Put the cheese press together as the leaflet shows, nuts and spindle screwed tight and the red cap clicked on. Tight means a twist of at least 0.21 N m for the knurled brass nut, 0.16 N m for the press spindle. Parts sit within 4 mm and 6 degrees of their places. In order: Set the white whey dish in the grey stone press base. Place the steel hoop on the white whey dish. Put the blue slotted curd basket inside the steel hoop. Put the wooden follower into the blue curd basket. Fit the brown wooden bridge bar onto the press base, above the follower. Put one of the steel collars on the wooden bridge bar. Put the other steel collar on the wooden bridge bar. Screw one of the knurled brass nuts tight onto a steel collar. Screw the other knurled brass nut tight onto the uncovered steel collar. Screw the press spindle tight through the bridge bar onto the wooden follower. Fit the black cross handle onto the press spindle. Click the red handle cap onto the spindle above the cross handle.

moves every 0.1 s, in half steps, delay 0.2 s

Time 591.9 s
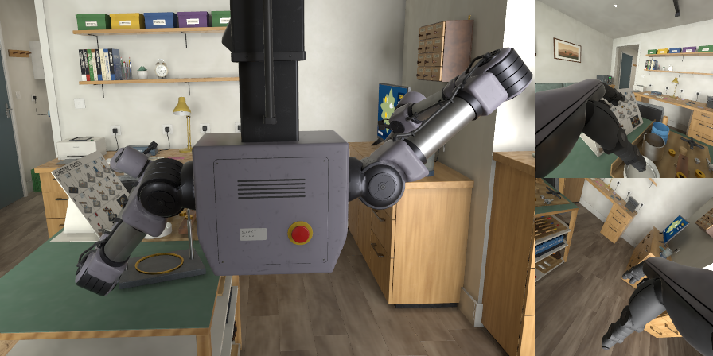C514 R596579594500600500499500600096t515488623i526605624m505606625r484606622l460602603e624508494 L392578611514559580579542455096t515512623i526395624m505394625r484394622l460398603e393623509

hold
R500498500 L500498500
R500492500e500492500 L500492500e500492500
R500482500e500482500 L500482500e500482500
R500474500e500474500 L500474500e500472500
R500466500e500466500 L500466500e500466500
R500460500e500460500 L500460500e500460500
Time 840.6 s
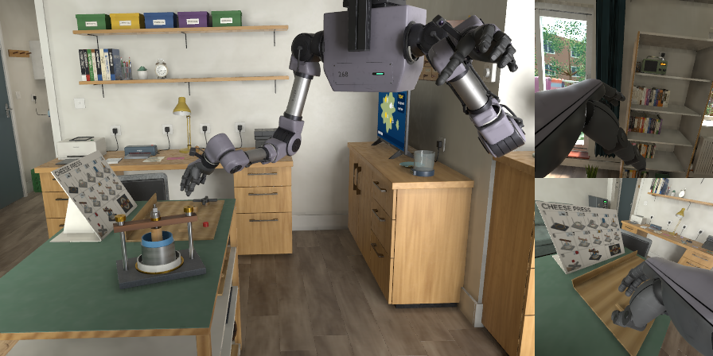C514 R427604632460591488459493591035t515521624i523572626m505572625r489540566l473538559e516569670 L589502460440559445465542584096t515512623i526395624m505394625r484394622l460398603e651548541

R502514559509496505500t500494500i501507500m500506500
R504522589511494504500t500493500m500506500
R502526604511494504500m500504500
R503528615513492503500
R503528615510492502500
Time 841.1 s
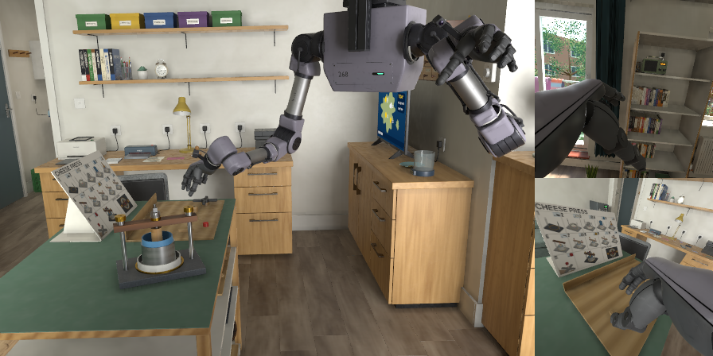C514 R427606642458590492457488589046t515516624i523578626m505578625r489540566l473538559e517568680 L589502460440559446465542584096t515512623i526395624m505394625r484394622l460398603e651548541

R504528616508490498500
R501526615505490497500
R500526614505490496500
R502526613502490495500
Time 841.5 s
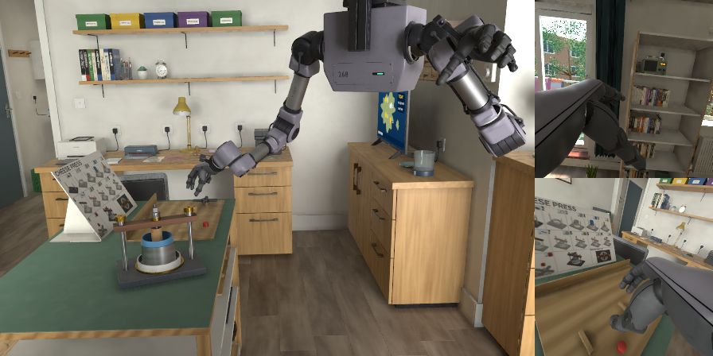C514 R428613669458591496451481585050t515514624i523579626m505579625r489540566l473538559e516556709 L589502460440559446465542584096t515512623i526395624m505394625r484394622l460398603e651547541

R503528615501490493500
R502528617503490492500
R499526612502490490500
R501528615499488489500
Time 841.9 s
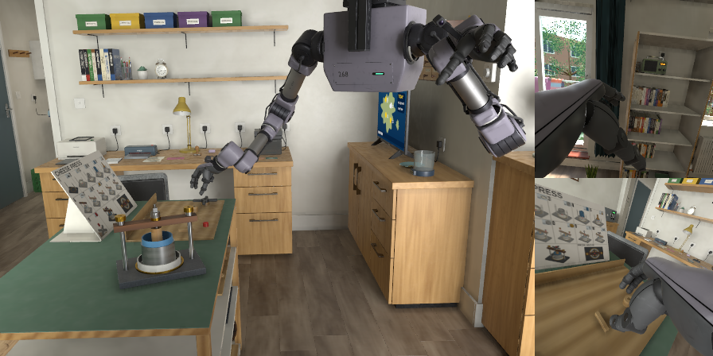C514 R428618689461592494445482581050t515514624i523579626m505579625r489540566l473538559e513543723 L589502460440559446465542584096t515512623i526395624m505394625r484394622l460398603e651547541

R502528617498488487500
R502530613497488486500
R497532613497488484500
R497536608496488482500
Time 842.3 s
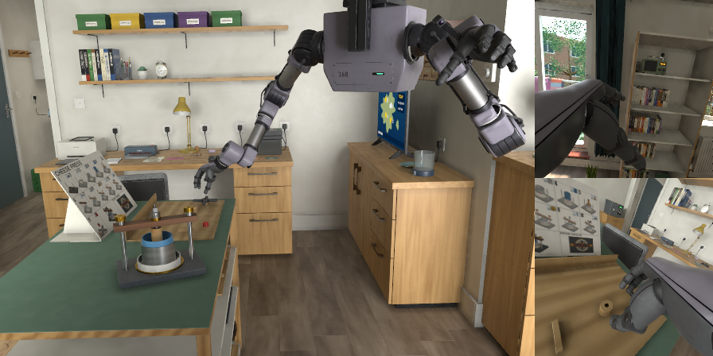C514 R428624712468595492437486576050t515514624i523579626m505579625r489540566l473538559e509528732 L589502460440559446465542584096t515512623i526395624m505394625r484394622l460398603e651547541

R498542586496490482500
R496544551495492485500
R497532521497496490500
R499512507500498496500
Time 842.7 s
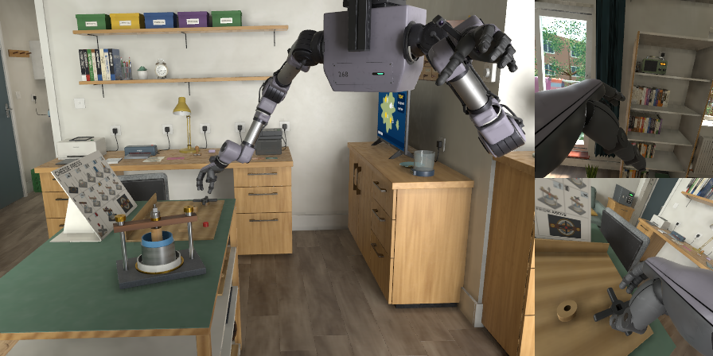C514 R428632733481597487430496571050t515514624i523579626m505579625r489540566l473538559e508526734 L589502460440559446465542584096t515512623i526395624m505394625r484394622l460398603e651548541

hold
R500500500
R499504498
R497516499
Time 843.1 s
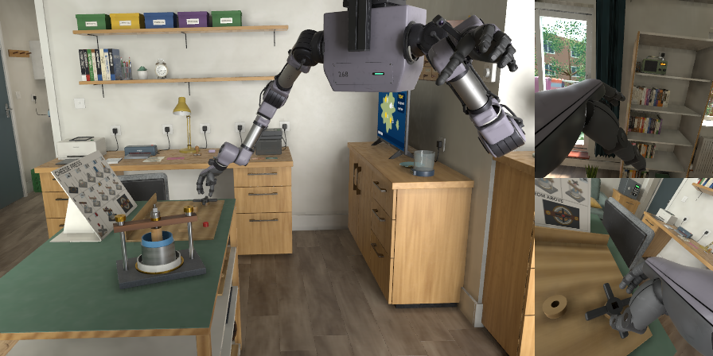C514 R428636736486598485428500570050t515514624i523579626m505579625r489540566l473538559e508530731 L589502460440559445465542584096t515512623i526395624m505394625r484394622l460398603e651548541

R496528497t500503500i500498500m500498500
R496534495t500507500i499495500m500495500
R498530496t500509500i499492500m500492500
R499518498t500510500i499490500m500490500
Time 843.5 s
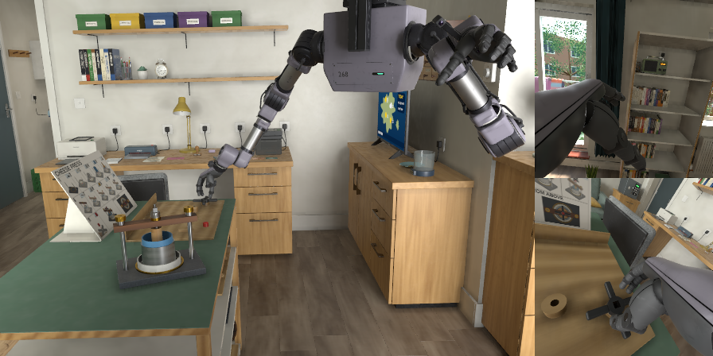C514 R427639736486598485428500570049t515515624i523579626m505579625r489540566l473538559e509534729 L589502460440559445465542584096t515512623i526395624m505394625r484394622l460398603e651548541

Rt500509500i499494500m500490500
R498502501t501504499i500497499m500498499
R500502500500502500500t502519495i499492498m500494497r500500498l500500498
Rt503531489i499485495m500488494r500500497
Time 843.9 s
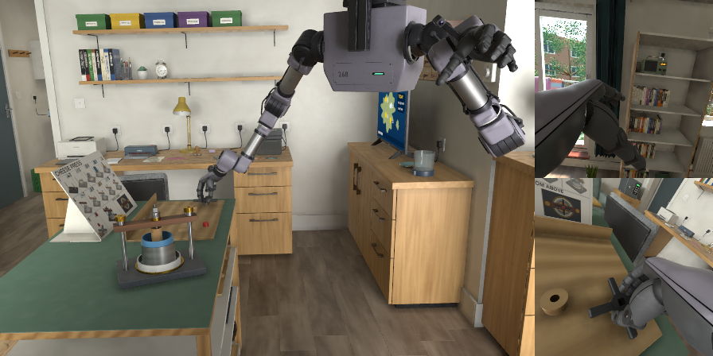C514 R427643736486598485428500570034t514521625i523570626m505571626r489540566l473538559e510539725 L589502460440559445465542584096t515512623i526395624m505394625r484394622l460398603e651548541

Rt503534488i499483495m500485494r500500497l500500497
Rt504534488i498481495m500483494r500500497
Rr500500497l500500498
R501498497r500500497l500500498
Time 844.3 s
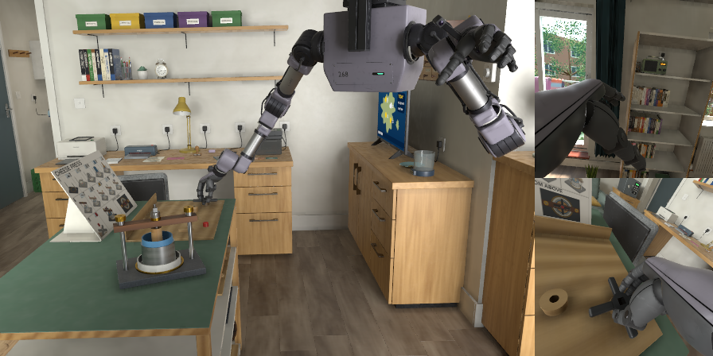C514 R427643736486598485429500570031t514524624i523570625m505571625r489540563l473538557e510539725 L589502460440559445465542584096t515512623i526395624m505394625r484394622l460398603e651548541

R500478487502498504500t505534487r500501497l500500498
R498458470503498510500
R498450436503496514500r500501497l500501498
R498456405502494517500
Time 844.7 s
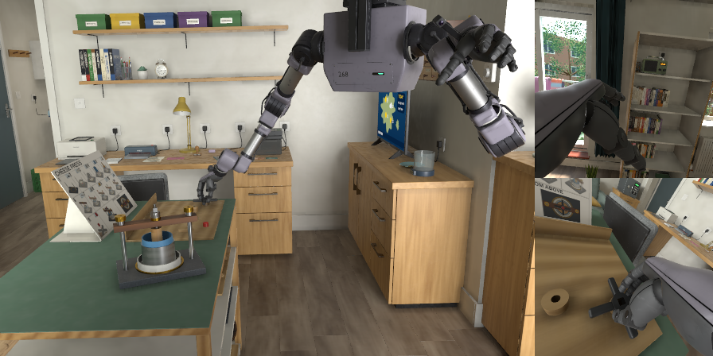C514 R427642734485598486429499570031t514524624i522569626m505570625r488541559l473538554e510538726 L589502460440559445465542584096t515512623i526395624m505394625r484394622l460398603e651548541

R497460385503494519500
R496460384503494516500r500501499l500501498
R496462382503494514500
R496464386502492513500
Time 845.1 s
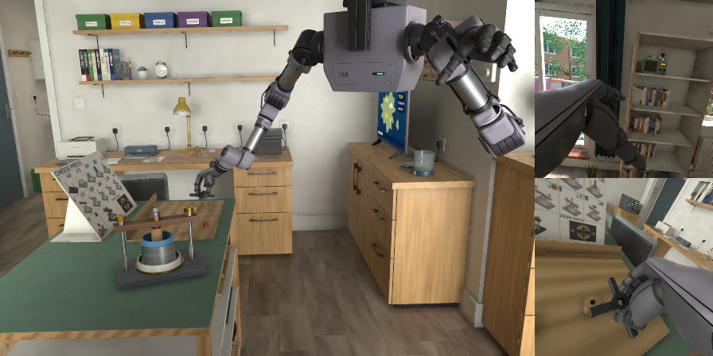C514 R426632718474596487427489568030t514524624i522569626m505570625r488542556l473539552e510532731 L589502460440559445465542584096t515512623i526395624m505394625r484394622l460398603e651548541

R496464386501492511500
R496464386500492509500
R493464385499494507500
R495464385500494504500
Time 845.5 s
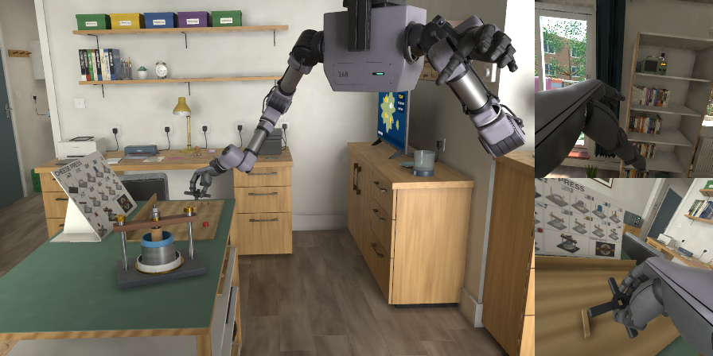C514 R425624695466593488425481564030t514524624i522569626m505570625r488543556l472540551e512537727 L589502460440559445465542584096t515512623i526395624m505394625r484394622l460398603e651548541

R494464387499492503500
R494464387499492503500
R494464387499492503500
R496466386500492500500
